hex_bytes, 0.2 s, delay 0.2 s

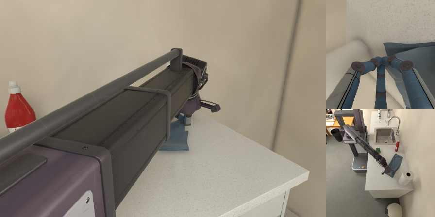R 74 355 802, 1 80 60, -78 38 -49, 0, tips 0 -4 147, 6 5 145, -8 6 147. Camera 1330, 0 37 93, 100 -1 0

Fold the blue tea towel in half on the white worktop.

7FC7F08BF6E19527FAAC9800800800800800800800800800
